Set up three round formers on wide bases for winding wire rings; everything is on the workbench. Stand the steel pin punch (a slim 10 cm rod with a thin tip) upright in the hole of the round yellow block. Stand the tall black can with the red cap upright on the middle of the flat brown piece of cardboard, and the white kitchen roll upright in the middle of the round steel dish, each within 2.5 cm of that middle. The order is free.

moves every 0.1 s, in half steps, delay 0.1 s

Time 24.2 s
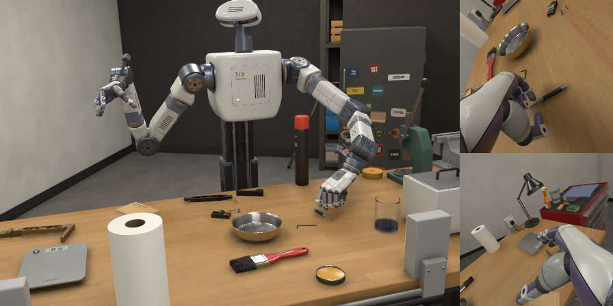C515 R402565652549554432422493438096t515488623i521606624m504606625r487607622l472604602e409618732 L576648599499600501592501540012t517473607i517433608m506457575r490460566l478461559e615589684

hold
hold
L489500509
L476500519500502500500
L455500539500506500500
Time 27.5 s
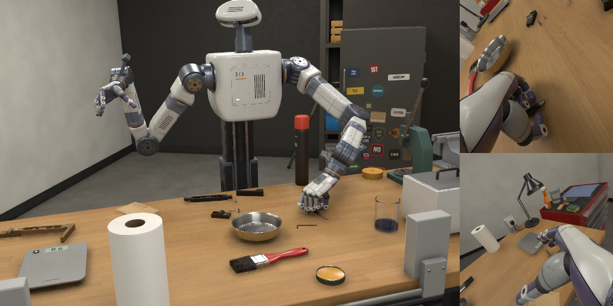C515 R402565652549554432422493438096t515488623i521606624m504606625r487607622l472604602e409618732 L564655610500600500595500533012t517473607i517433608m506457575r490460566l478461559e617595690

Li501505500
Lt500497500i501505500
Li501505500
Lt500499500i500505500
Lt500498500i500505500
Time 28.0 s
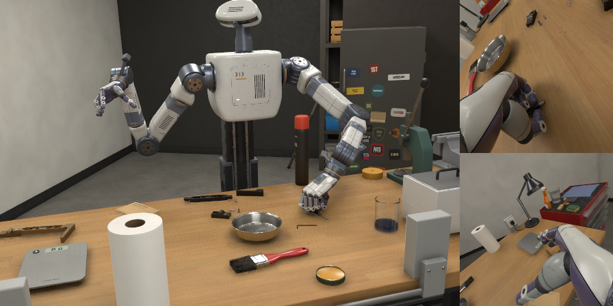C515 R402565652549554432422493438096t515488623i521606624m504606625r487607622l472604602e409618732 L564655610500600500595500533003t517467607i519441608m506457575r490460566l478461559e617595690

Lt500497500i500505500
Lt500498500i500501500
Lt500499498i500502498m500500499r500500499
L502502500t501497497i501504497m500500497r500500497l501499498
hold
Lm500500497r500500497l501500497
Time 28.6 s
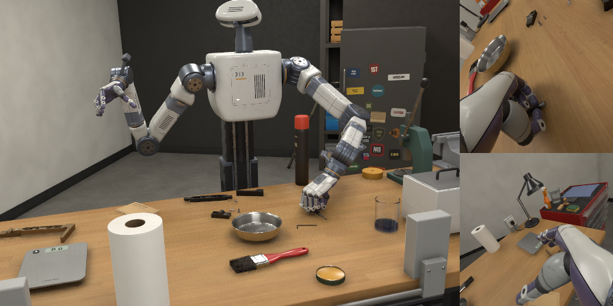C515 R402565652549554432422493438096t515488623i521606624m504606625r487607622l472604602e409618732 L564655610500600500595500533000t518465606i519445607m506457573r490460565l479461559e617595690

Lt500497499m500500497r500500497l500500498
Lm500500497r500500497l500500498
Lm500500497r500500497l500500498
L500498500
L500488500m500500497r500499498l500499498
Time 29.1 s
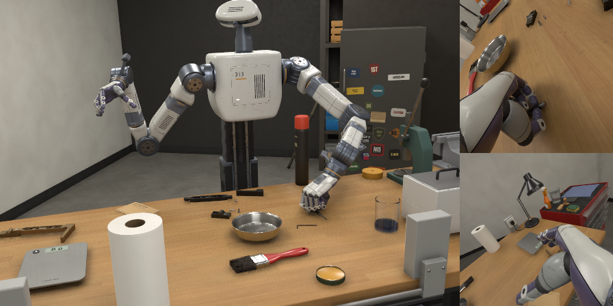C515 R402565652549554432422493438096t515488623i521606624m504606625r487607622l472604602e409618732 L564655610500600500595500533000t518465606i519445607m506456568r491460561l479461555e617595690

L500476500
L500466500
L500458500i500504499m500499498r499499499l500499499
L500440500
L504424502500498502500
